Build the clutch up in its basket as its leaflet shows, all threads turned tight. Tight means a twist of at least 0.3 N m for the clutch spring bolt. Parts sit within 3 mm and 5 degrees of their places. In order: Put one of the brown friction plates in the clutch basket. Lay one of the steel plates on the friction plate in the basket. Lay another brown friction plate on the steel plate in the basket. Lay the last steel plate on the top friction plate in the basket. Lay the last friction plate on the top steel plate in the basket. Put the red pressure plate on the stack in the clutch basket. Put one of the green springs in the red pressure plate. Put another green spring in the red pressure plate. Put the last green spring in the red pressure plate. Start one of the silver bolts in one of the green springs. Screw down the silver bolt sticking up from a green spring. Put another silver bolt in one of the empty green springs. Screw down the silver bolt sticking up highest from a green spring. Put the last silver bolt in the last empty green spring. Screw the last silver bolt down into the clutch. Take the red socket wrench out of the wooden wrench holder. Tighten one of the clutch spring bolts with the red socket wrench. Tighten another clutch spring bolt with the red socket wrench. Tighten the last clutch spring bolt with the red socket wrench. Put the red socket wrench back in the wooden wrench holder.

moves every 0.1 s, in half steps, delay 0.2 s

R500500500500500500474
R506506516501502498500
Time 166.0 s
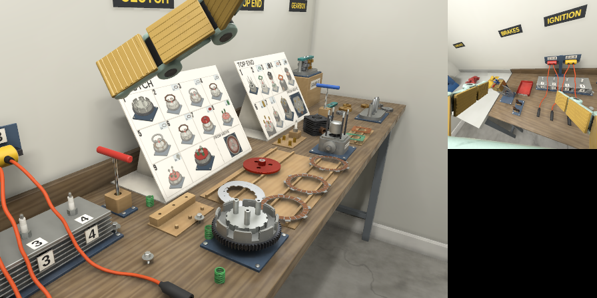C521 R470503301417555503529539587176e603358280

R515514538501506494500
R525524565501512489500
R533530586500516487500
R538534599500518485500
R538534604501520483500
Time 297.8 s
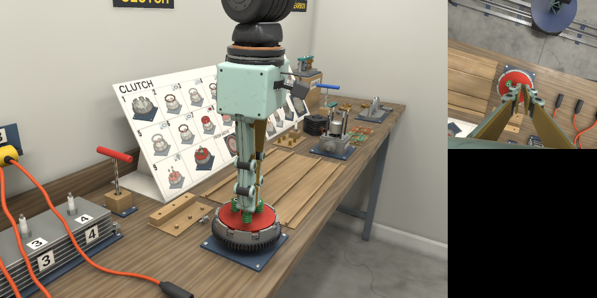C521 R512577394500600500451500413008e563397346

R500500500500580500500
R500500500498580499500
R500500500498580499500
R500500500499582502500
R500500500500582500500
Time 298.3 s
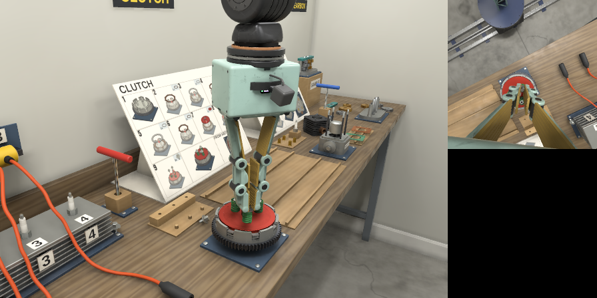C521 R512577394500600500404500471008e563398346

R500500500500582500500
R500500500500580500500
R500500500500580500500
R500500500500580500500
R500500500500580500500
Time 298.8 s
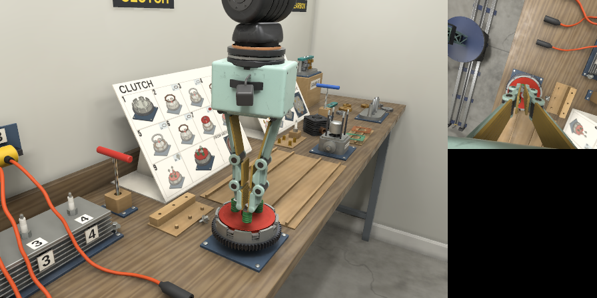C521 R512577394500600500408500539008e563398346

R500500500500582500500
R500500500500582500500
R500500500500580500500
R500500500500580500500
R500500500500580500500
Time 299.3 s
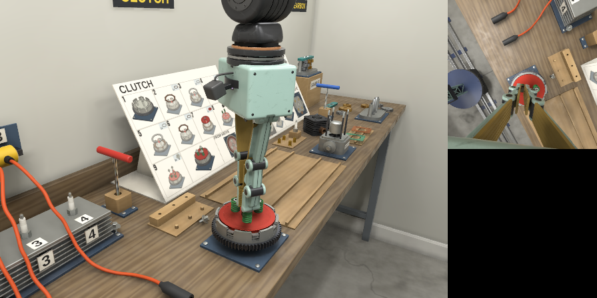C521 R512577394500600500469500595008e563398346

R500500500500576500500
R500500500500570500500
R500500500500550500500
R500500500500524500500
hold
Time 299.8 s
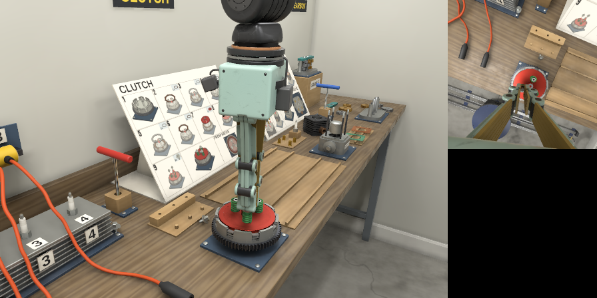C521 R512577394500600500540500592008e563398346

hold
R500500500500498500510
R500500500500498500507
hold
hold
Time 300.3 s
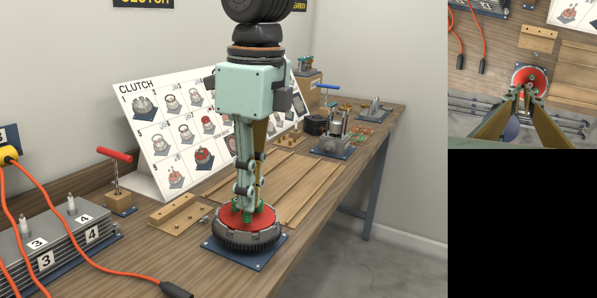C521 R512577394500600500549500587008e563398346

R500500500500496500500
R500500500500474500500
R500500500500450500500
R500500500500432500500
R500500500500422500500
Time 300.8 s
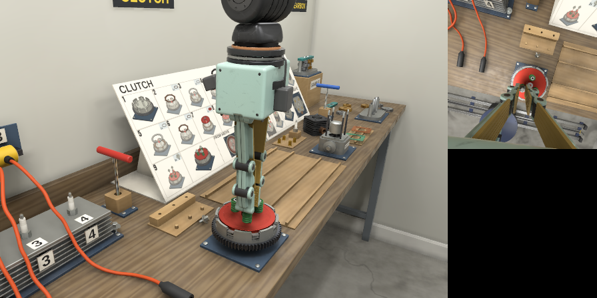C521 R512577394500600500542500591016e563398346

R500500500500418500500
R500500500500418500500
R500500500500420500500
R500500500500420500500
R500500500500420500500
